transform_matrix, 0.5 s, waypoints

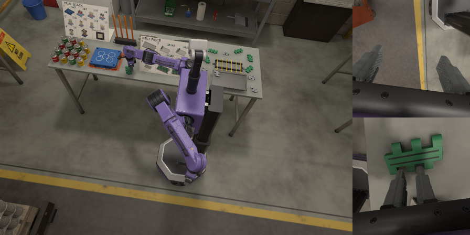R 570 -477 30, 0 0 -100, 35 -94 0, 20. L -7 473 355, 0 0 -100, -29 -96 0, 94. Base. Camera 105 823 1525, 1 -51 -86, -99 -13 7
right matrix: 0.936 0.352 -0.003 0.570 0.352 -0.936 0.003 -0.477 -0.002 -0.004 -1.000 0.030; gripper: 0.020
left matrix: 0.956 -0.294 -0.001 -0.007 -0.294 -0.956 0.001 0.473 -0.001 -0.001 -1.000 0.355; gripper: 0.094
base: 0.000 0.000 0.000

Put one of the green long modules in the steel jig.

right matrix: 0.936 0.353 -0.002 0.571 0.353 -0.936 -0.005 -0.477 -0.003 0.005 -1.000 0.017
